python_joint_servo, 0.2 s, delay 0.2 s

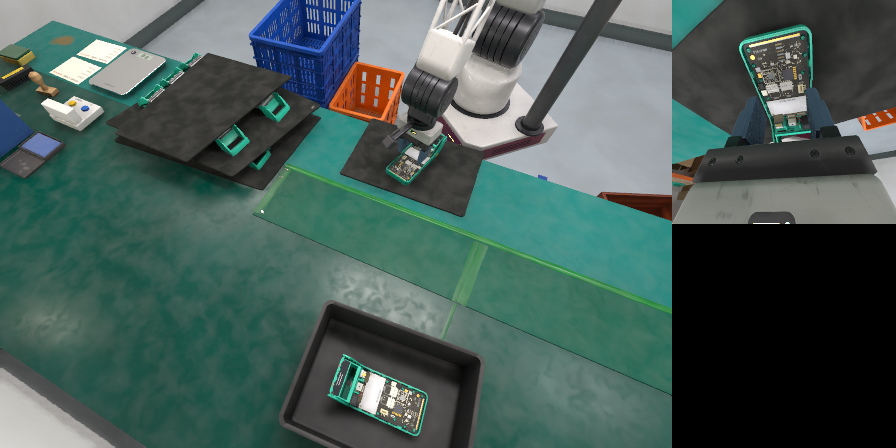R joints -32 -6 31 129 0 26 4, 417 247 66, 0 0 -100, 47 -88 0, 51. Camera 810 777 740, -16 -49 -86, -94 33 -1
arm.servo_j([-0.557, -0.105, 0.532, 2.259, -0.001, 0.456, 0.063])
arm.gripper.move(0.051)

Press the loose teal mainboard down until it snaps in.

arm.servo_j([-0.557, -0.193, 0.447, 2.273, -0.001, 0.614, 0.063])
arm.gripper.move(0.094)
